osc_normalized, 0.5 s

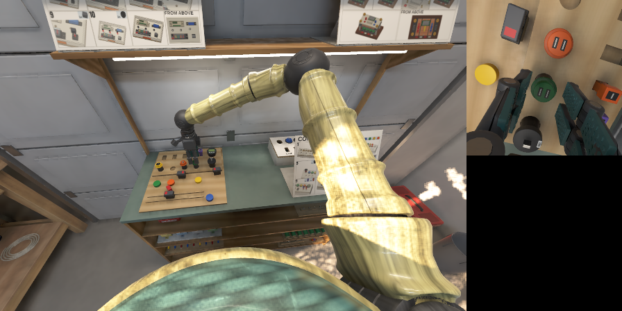R 750 91 931, 0 1 -100, 100 -6 0, 43. Base. Head -10 44. Camera 131 -14 1517, 71 -12 -69, -17 -98 0

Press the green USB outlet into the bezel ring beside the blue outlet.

[0.000, -0.013, -0.104, 0.000, 0.000, 0.000, 0.24, 0.000, 0.000, 0.000, 0.000, 0.000]
